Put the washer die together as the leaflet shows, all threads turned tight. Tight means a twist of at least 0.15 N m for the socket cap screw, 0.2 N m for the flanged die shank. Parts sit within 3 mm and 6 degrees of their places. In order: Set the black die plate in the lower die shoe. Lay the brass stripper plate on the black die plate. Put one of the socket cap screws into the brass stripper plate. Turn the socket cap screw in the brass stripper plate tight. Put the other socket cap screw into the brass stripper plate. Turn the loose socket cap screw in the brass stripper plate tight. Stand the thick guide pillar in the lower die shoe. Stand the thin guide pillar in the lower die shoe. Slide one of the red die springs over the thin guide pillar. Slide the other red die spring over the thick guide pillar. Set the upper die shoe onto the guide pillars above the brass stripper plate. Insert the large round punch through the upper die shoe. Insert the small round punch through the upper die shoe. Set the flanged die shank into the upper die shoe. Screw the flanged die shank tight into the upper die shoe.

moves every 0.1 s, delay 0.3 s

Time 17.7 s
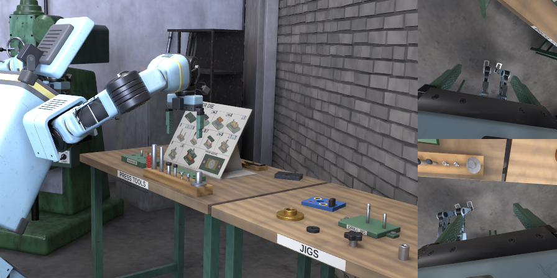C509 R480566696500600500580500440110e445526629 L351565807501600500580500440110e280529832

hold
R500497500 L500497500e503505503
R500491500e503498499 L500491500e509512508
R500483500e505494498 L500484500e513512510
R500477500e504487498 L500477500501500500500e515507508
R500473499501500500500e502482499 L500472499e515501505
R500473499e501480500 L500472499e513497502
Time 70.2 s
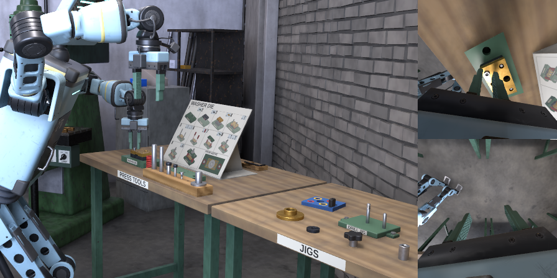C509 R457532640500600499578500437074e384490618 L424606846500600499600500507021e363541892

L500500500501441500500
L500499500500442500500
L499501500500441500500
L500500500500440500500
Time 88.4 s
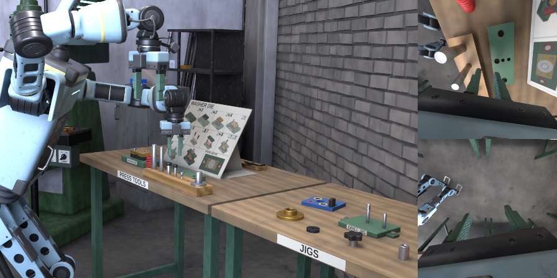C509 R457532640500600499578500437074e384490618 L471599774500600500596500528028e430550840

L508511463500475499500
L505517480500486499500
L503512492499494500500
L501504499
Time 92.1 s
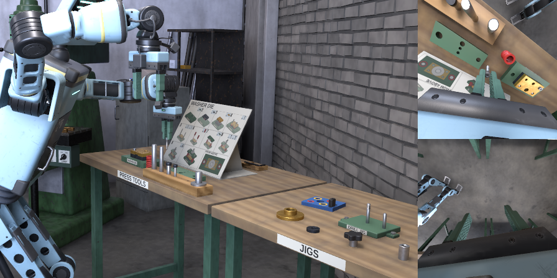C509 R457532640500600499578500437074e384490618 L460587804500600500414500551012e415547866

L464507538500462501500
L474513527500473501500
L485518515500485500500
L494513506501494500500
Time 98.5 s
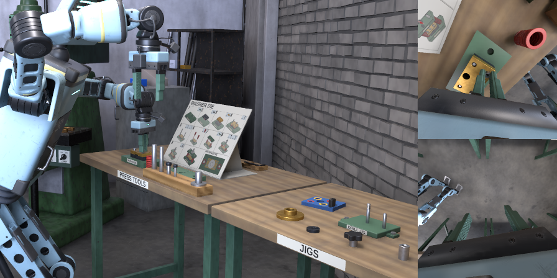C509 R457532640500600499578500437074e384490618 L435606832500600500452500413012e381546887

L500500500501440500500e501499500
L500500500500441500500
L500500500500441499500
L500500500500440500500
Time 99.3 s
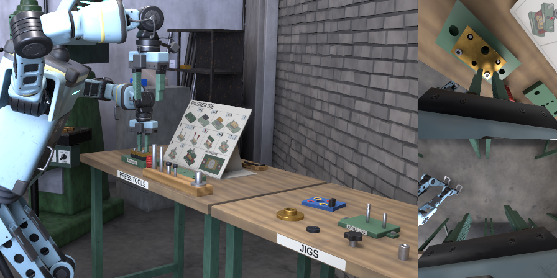C509 R457532640500600499578500437074e384490618 L435606832500600500595500468022e381546887

L500500500500441500500
L500500501501440500500
L500500500501440500500e501499500
L500500500501441499500
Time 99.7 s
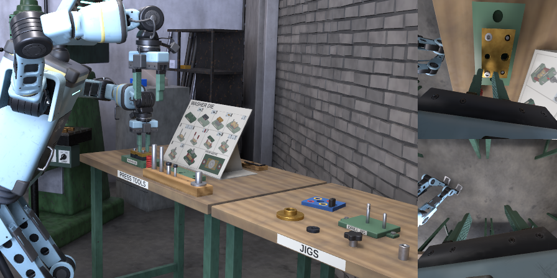C509 R457532640500600499578500437074e384490618 L435606831500600500585500552022e382547887

L500499500500441499500
L500500500500441500500
L500500500500441500500
L500500500501441500500e501498500
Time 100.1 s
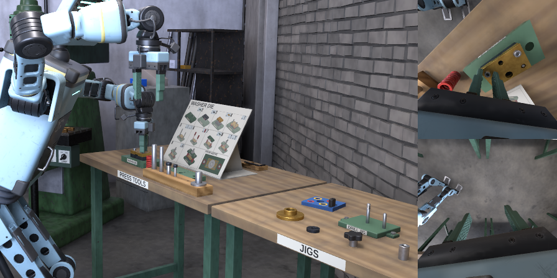C509 R457532640500600499578500437074e384490618 L435606831500600500512500599022e382547887

L500500500501441500500
L500500500500441500500
L500500500500441500500
L500500500501441500500
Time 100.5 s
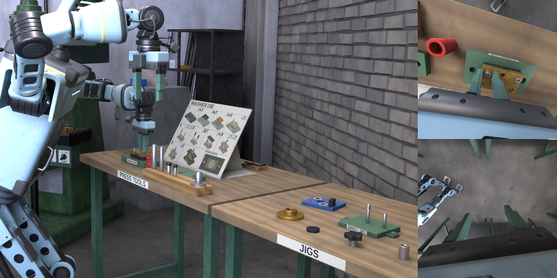C509 R457532640500600499578500437074e384490618 L435606832500600500431500572022e381548887

L500500500501448500478
L500500500500490500500
L500500500499534500500e500496500
L501500500499556500500
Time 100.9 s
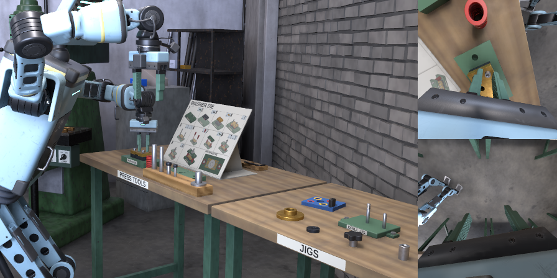C509 R457532640500600499578500437074e384490618 L435606832500600500400500492022e382549887

L501500500500559500500
L501500500500559500500
L501500500499559500500
L501500500499559500500e499498501
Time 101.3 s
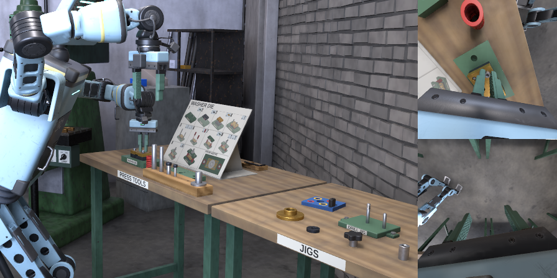C509 R457532640500600499578500437074e384490618 L435606831499600500402499519012e381548887

L501501500499559500500
L501501500499560500500
L501501500499560500500e501496500
L501501500499559500500
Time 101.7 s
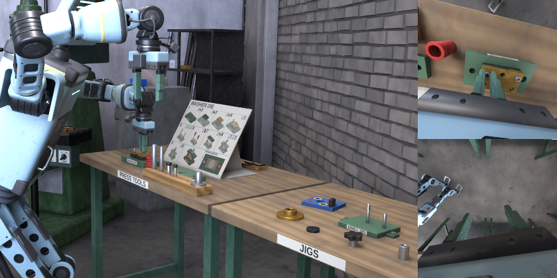C509 R457532640500600499578500437074e384490618 L435606832499600500452500588012e381548887

L501501500499559500500
L501501499499560500500
L501501499499559500500
L501501499499559500500
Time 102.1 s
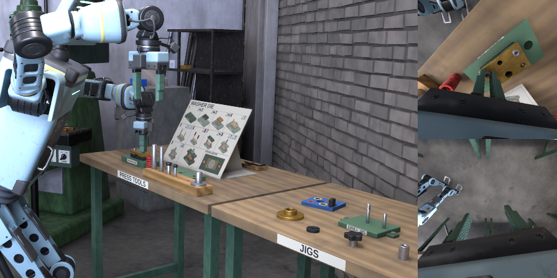C509 R457532640500600499578500437074e384490618 L435606832499600500538500592012e382547887

L501501499499559500500e501496500
L501501499499559500500
L501501499499560500500
L501501499499559500500
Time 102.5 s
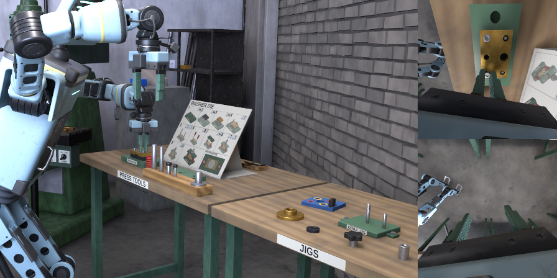C509 R457532640500600499578500437074e384490618 L435606832500600500596500528012e382547887

L501501499499560501500
L500501499499559501500
L500501499499559500500
L500501499499560500500e501495500
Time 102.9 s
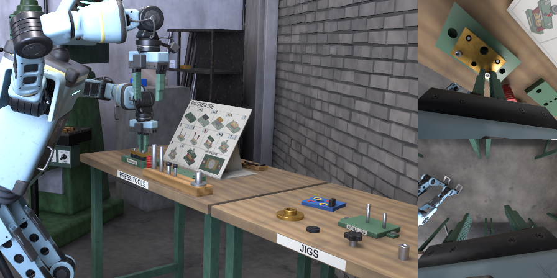C509 R457532640500600499578500437074e384490618 L435606832500600500583500444012e382546887

L500501499500559500500
L500501499500559500500
L500501500499556501500
L500501500499534501500
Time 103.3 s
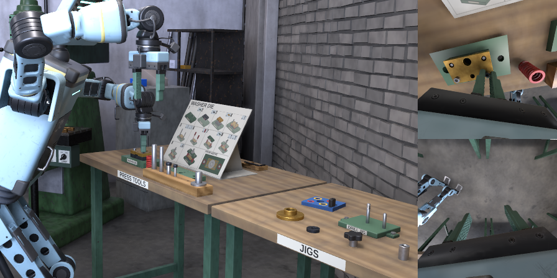C509 R457532640500600499578500437074e384490618 L435606832500600500508500400012e382545887

L500501500500512500500
hold
L500501500500500500500
L500501500500496500510
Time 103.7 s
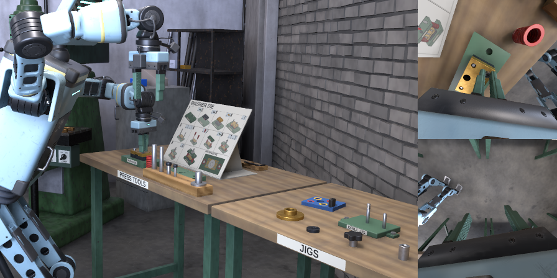C509 R457532640500600499578500437074e384490618 L435606832500600500439500421012e382545887

L500501500500475500500
L500501500500453500500
L501500500501443500500
L500500500501441500500e501498500
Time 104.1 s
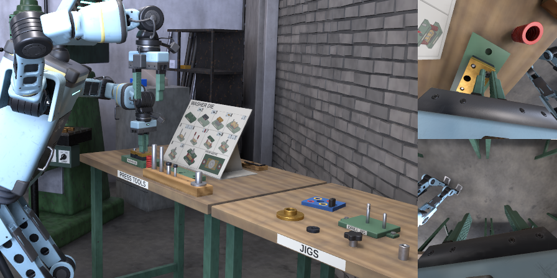C509 R457532640500600499578500437074e384490618 L435606831500600500439500421015e382545887

L500500500500441499500
L500499500500441499500
L500500500500441500500
L500500500500440500500
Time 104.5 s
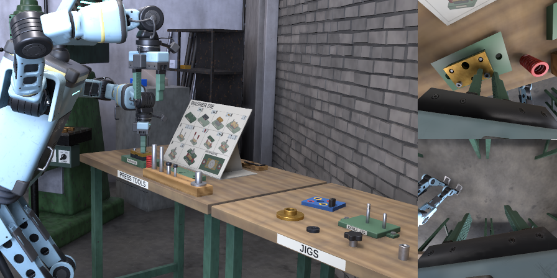C509 R457532640500600499578500437074e384490618 L435606831499600500513500401022e382546887

L500500500501440500500
L500500500501441500500e501498500
L500500500500442500500
L500500500500441499500
